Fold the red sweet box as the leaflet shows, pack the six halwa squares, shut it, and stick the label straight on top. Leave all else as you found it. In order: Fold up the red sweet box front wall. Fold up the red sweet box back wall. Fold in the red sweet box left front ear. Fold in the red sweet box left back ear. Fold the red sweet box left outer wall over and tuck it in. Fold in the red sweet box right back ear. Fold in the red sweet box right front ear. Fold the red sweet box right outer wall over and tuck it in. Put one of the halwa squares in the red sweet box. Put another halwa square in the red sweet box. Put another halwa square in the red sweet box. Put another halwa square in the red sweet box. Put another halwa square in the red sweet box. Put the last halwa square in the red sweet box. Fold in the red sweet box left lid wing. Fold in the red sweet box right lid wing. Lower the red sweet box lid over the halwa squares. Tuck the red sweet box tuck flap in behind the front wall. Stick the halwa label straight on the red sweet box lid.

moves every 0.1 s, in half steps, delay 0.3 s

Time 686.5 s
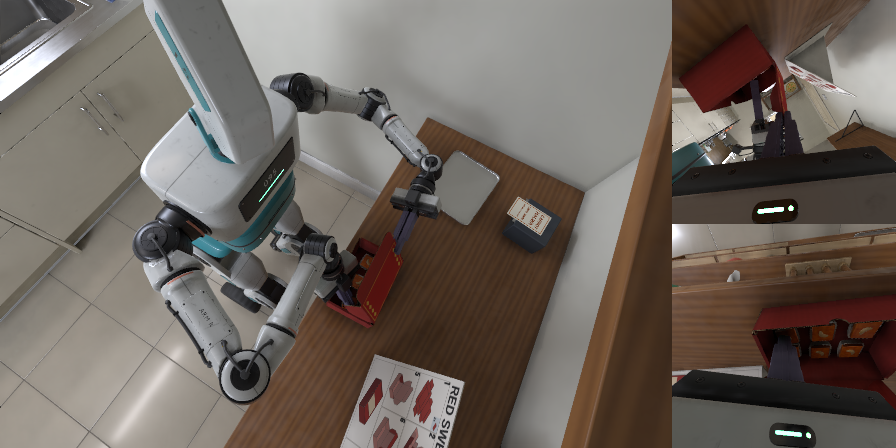C566 R526744294532590469569500572000e473670247 L553714322458513410580458456004e540713445

R492462509
R483444518
R478436522
R479440520
R487464511
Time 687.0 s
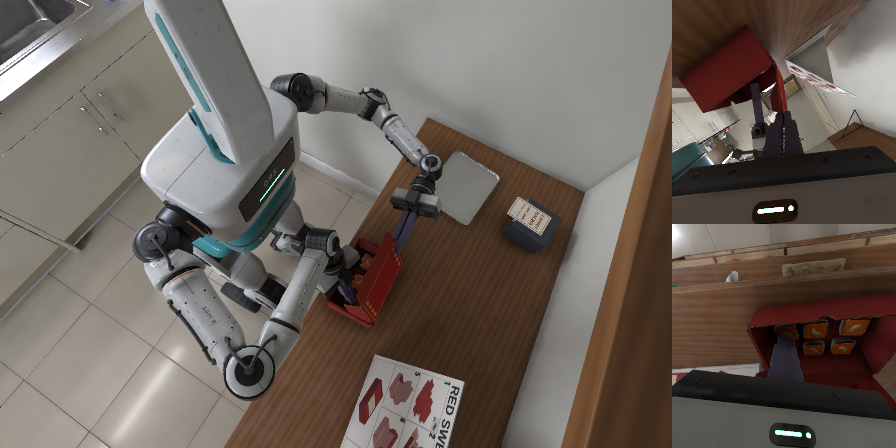C566 R527740296532590470569500572000e475668249 L553714322458513410580458456004e540713445

R496488502
hold
hold
R471464522518512501500
R440426541537524504500 L499500502497500498500
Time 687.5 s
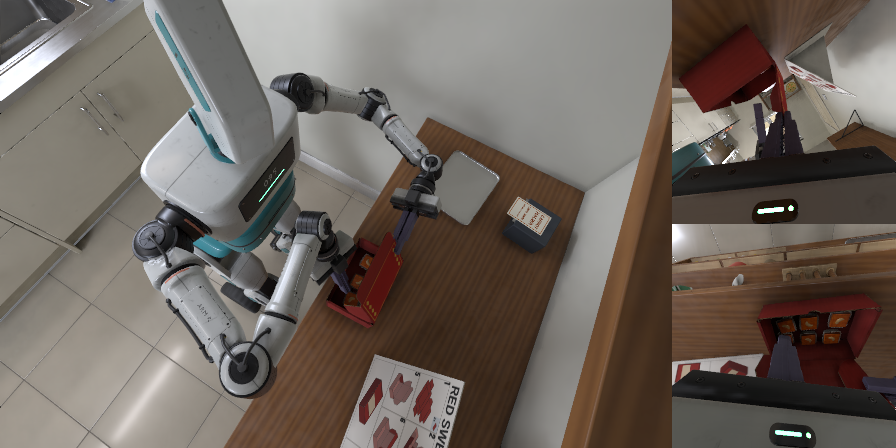C566 R522728300532590470569500572000e476662250 L553714322458513410579458456004e540713445

R436412548546528504500 L492506505493500489500
R448416548552530506500 L484510507487500478500
R470422547564538506500e438502460 L480514509482500471500
R493428543575546507500e430520458 L477522512482500468500
R511432539581548509500 L479520511482500468500
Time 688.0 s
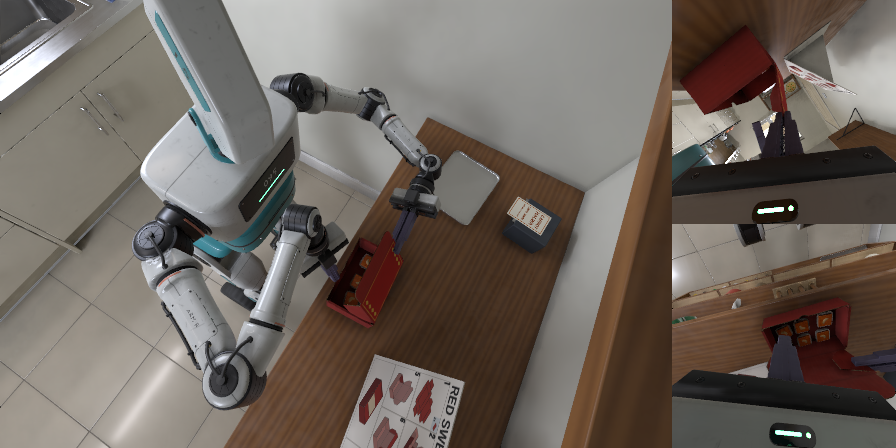C566 R513715307527595487579486560000e470659246 L552715323458513410578454457004e539714446

R525440536581548509538 L483520509484502472500
R547458526579548508500 L490512506490502482500
R570476516580548506500
R587496506580548506500
R595516501574544505500
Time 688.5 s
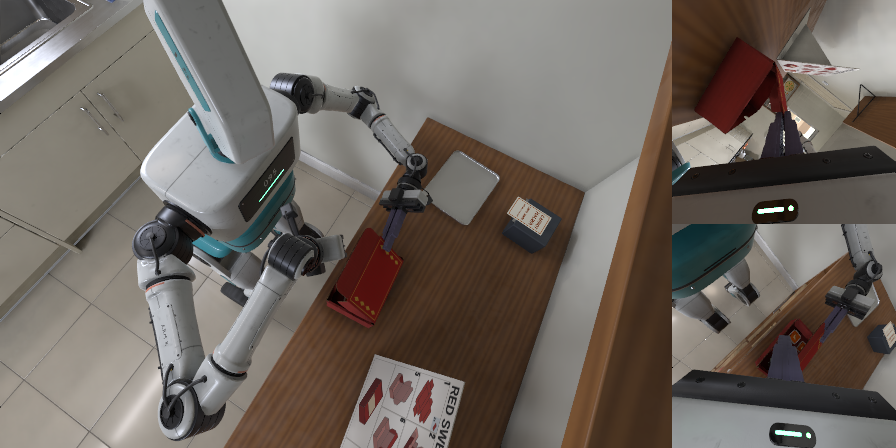C566 R512696319527587541595468505000e452666235 L547719326462510408561428467004e532718451

R588542497546528502500
R572558496e522538513
R542542500
hold
R500504500
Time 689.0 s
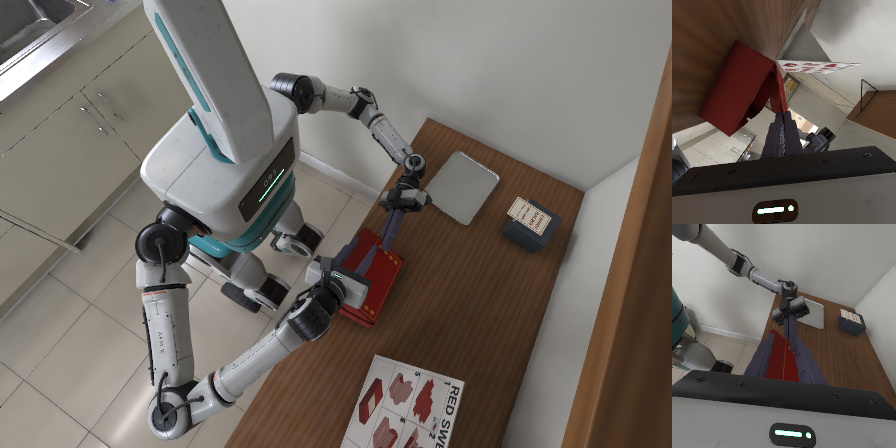C566 R534697320546550573587488453038e442686234 L546720326462510408558426467004e532719451

hold
R498504503
R482524510500498500500
R470546515500496500500
R480550509
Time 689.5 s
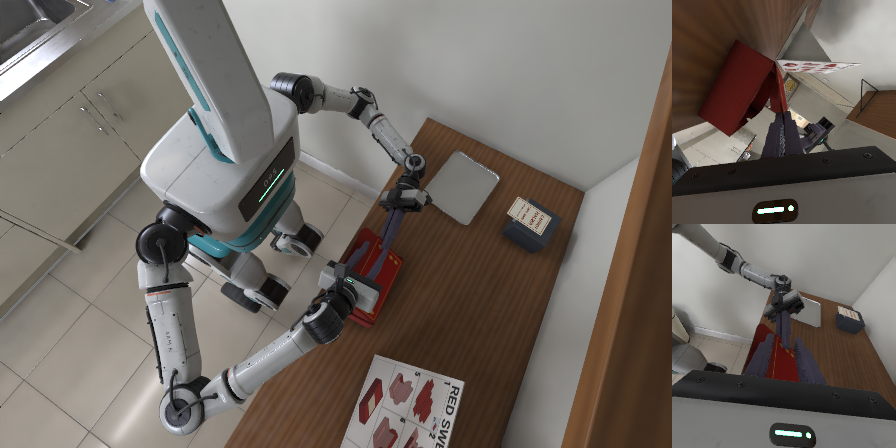C566 R539702320547550573587488452038e444688235 L546720326462510408558426467004e532718451

R497550501499498502500
R511544493501498505500
R515544490 L501500498499500502500
R507540497493500491500 L493508503492500490500
R493538503487500478500 L487516506486500477500
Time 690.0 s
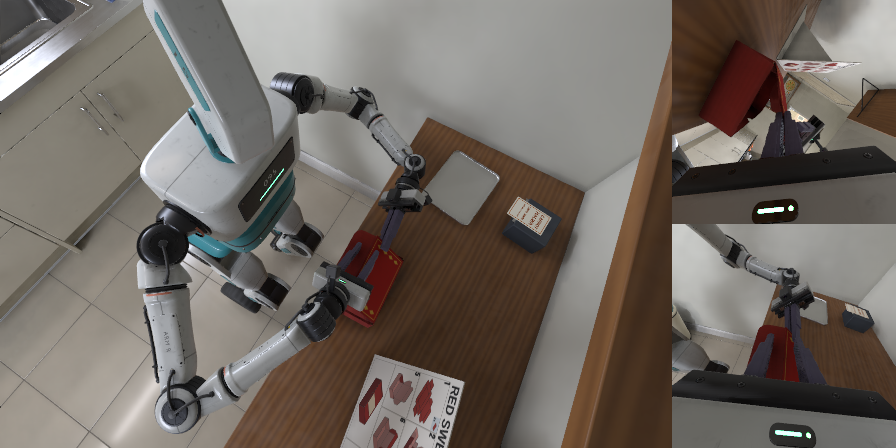C566 R535711322546549574588488453038e440692235 L546720326462511408557425467004e531719451

R488538504482500471500 L481522508482502471500
R487538506479502469500 L483522506482502471500
R484536507478502466500 L485522505484502472500
R484530507481500465500 L488520504487502476500
R488518504487498478500 L492512502490502485500
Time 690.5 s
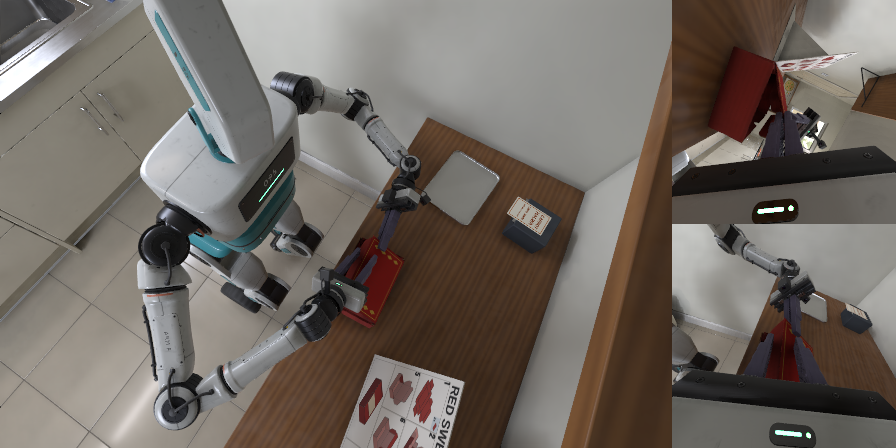C566 R535721323552547571586474455039e436697236 L545723327464508407545414475004e527722452

hold
hold
L499500502499500502500
hold
L500500500499500502515
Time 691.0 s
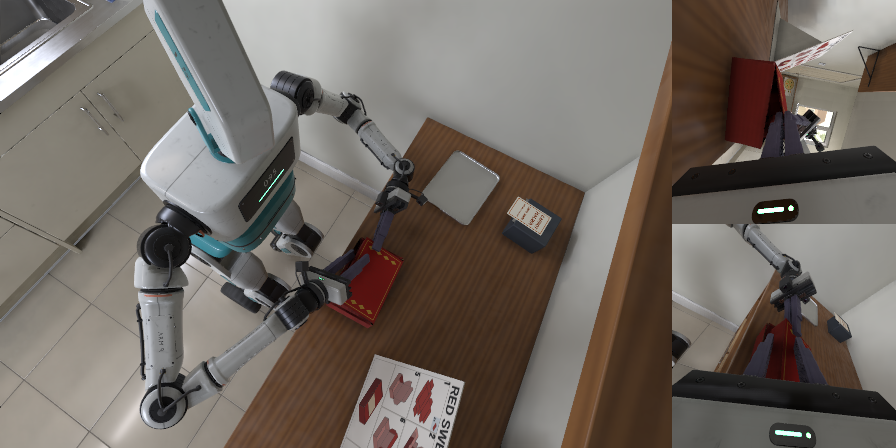C566 R532727324563543565576450459039e429699236 L542728328464506407528405483004e522726452

L500500500499500502511
hold
hold
hold
hold
L502498504
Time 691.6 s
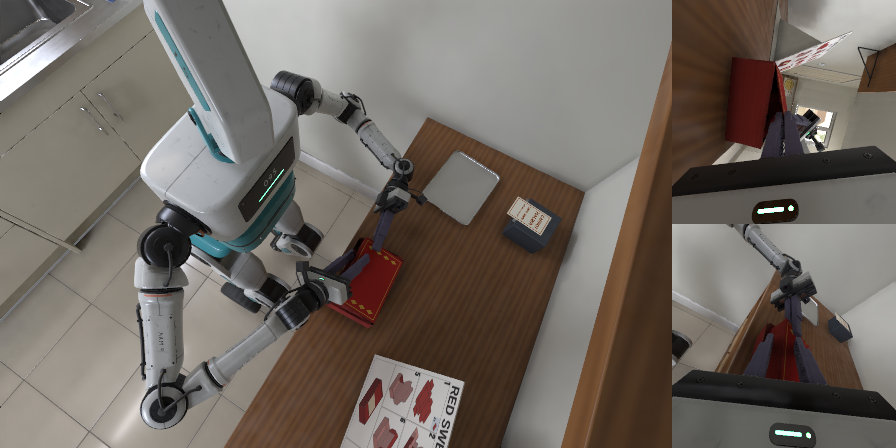C566 R532727324562543565577450460039e429699236 L542728328465506407528406483007e522726452

L508498521
L514496539
L519496546
R499502502501500503500 L518496544502498504486e498478531
R489506507509500517500 L515488533516486524500e500456551
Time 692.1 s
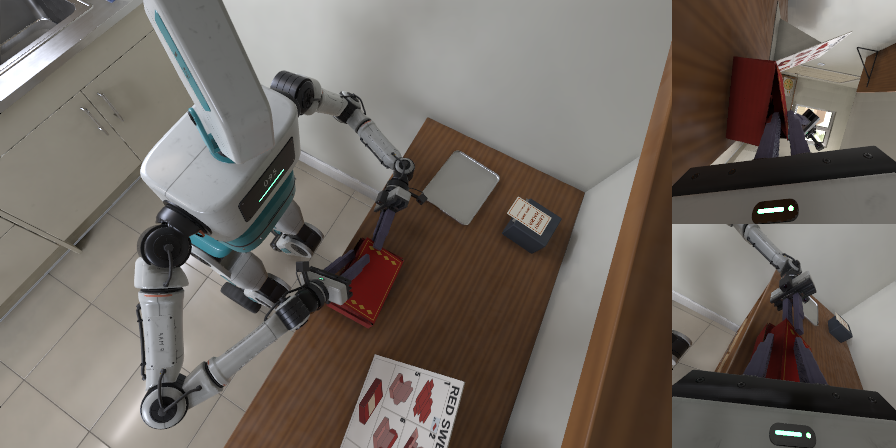C566 R532727324562543565577450460039e429699236 L543727330465506407529406483015e522725453

R478510513518502532500 L515480521531472546500e502430567
R482512510520502540500 L514476515535466554500e511408567
R493512503522500541500 L512476514537464555500
R500508500520498540500 L512476514537466555500
R500508500520498537500 L512476514535466554500
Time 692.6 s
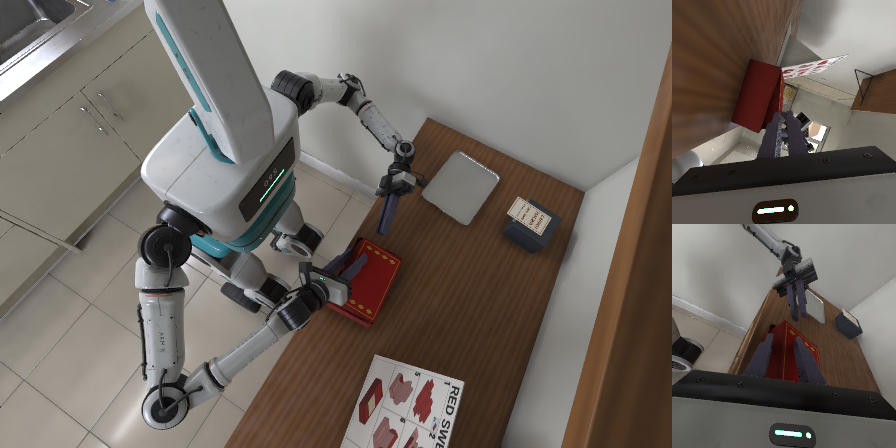C566 R530728325557546568582463456038e430699236 L548725340474512404547415476000e521714465

R499510502512500523500 L513478513531468549500
R499514502e504500500 L512480512529472545500
R500516500 L510482511527474544500
R501512498 L510482511529472545500
R500510500 L512482512531470546500
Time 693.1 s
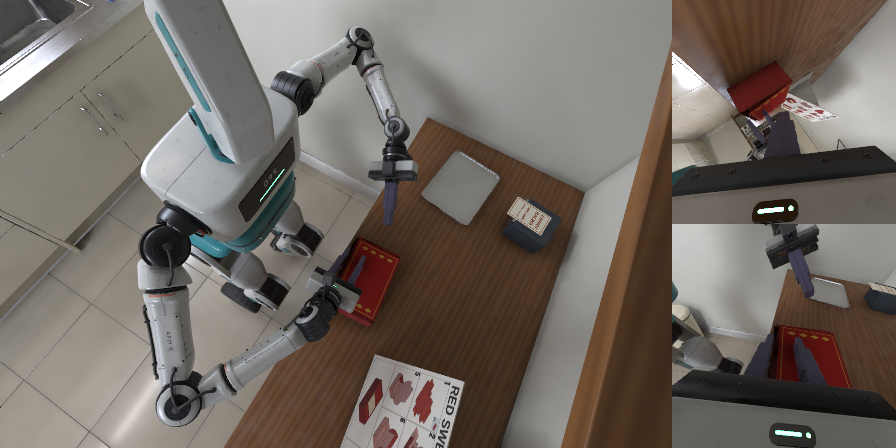C566 R529731326541550577588500453038e436700237 L551718344493537407588459477000e528683476

L509486508521478531500
R501508498 L505496503508490514500
hold
L500500500
R499506497499500502462 L502500501497500501538
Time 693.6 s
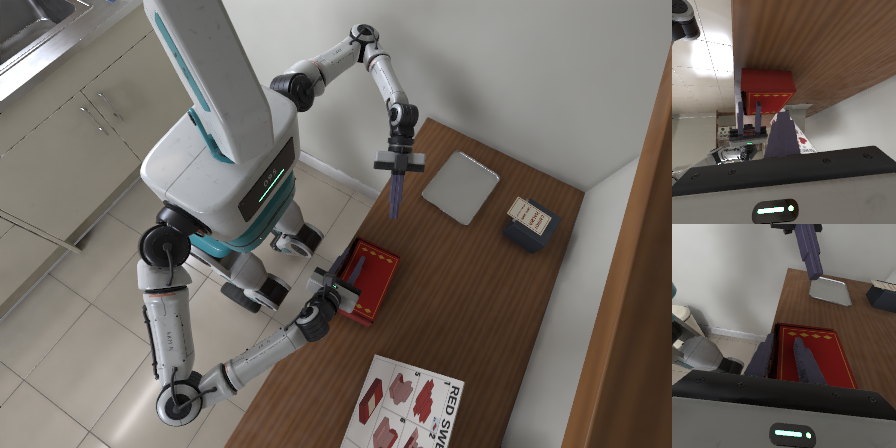C566 R529732326541550577588500453038e436700237 L554713347497557418600499495000e532681473

R496486488 L533500515488486516500
R490460473497502501500 L574502532476466537500
R486450454498508499500 L595502543470454547500
R482464436497512501500 L599502545470452547500
R481474426498516503500 L597502544469454544500
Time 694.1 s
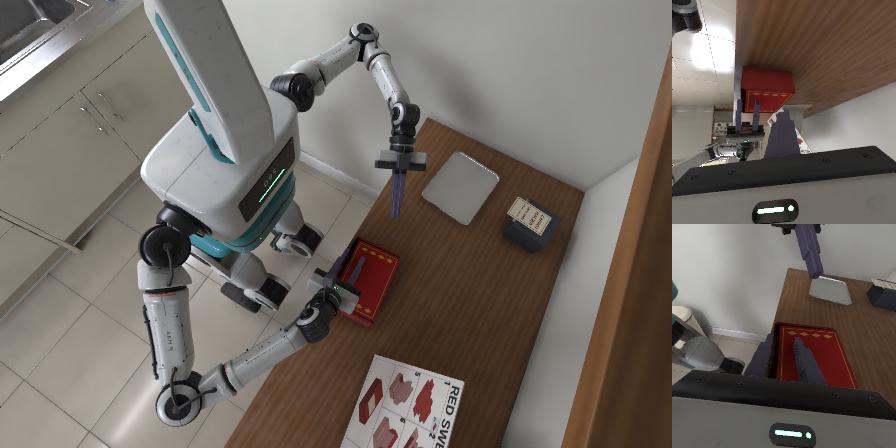C566 R529732325540550577588501453038e436699237 L557713348497554416600506500000e531679474

R482478421498518503500 L599502545468452546500
R481478419496518502500 L602502547467450548500
R480478416496518502500 L604502548466450549500
R480478413498520503500 L607502547465448551500
R480478413498520503500 L608500549466448552500
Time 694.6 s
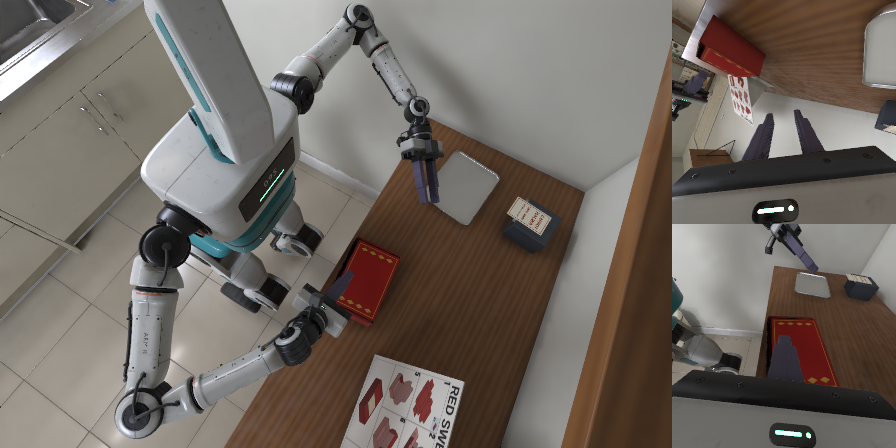C566 R524722307549553570582501442000e421690233 L583714360518531406579552532038e526670478

R480478413496520502500 L607500547465448551500
R480478413496520502500 L608500546465448551500
R483482427496516502500 L608504541466450549500
R492490463 L606512526469456544500
L596526506478466533500
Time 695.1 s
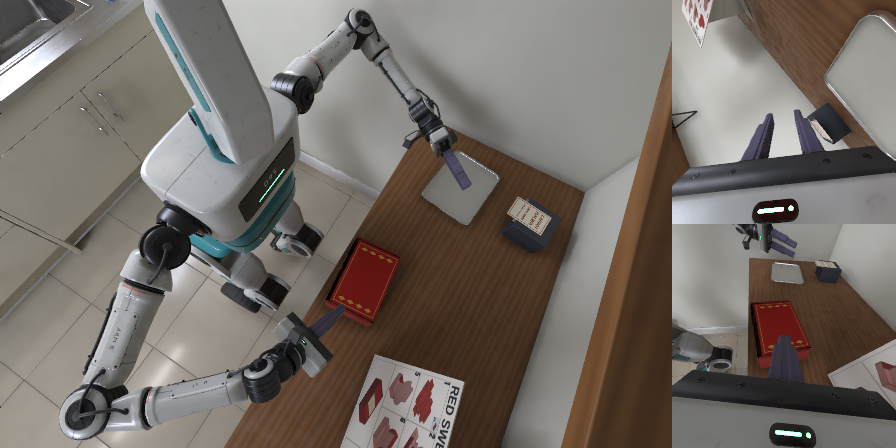C566 R518715283560556558569500428000e403680234 L613715374551518416526590534038e527674478

L581530481488482516500
R500502500 L566536463
L549528464
L524514479
hold
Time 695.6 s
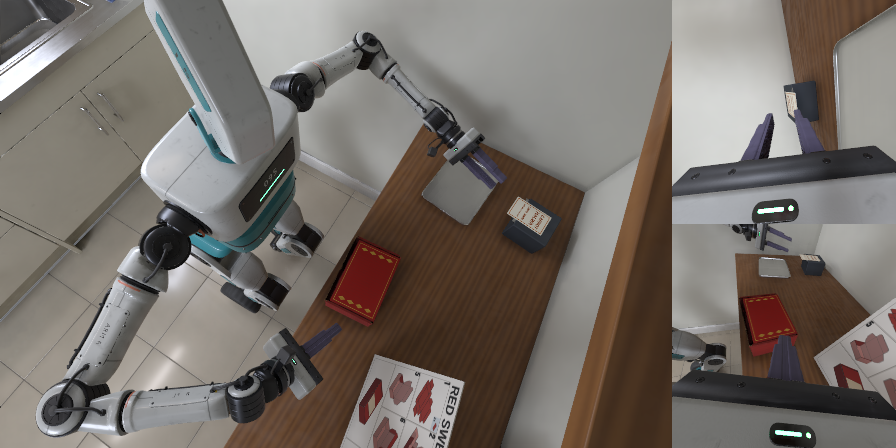C566 R516713274563557552564500423000e398676235 L639721379570521432483598513038e534686470

hold
R500500500
hold
hold
L499498497
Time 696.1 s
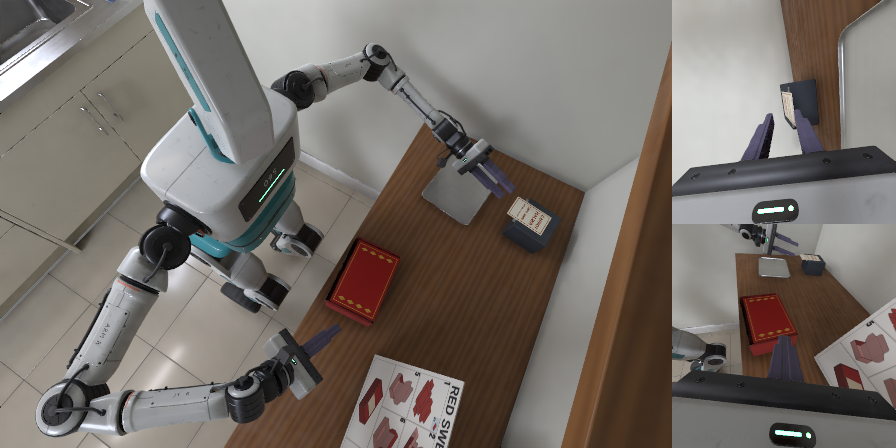C566 R516713274563557552564500423000e398676235 L645725374571521432484598513038e540689464

hold
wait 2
L510510492499506502500
L520520486498512503500
L526520483497516501500
L527526481496518502500
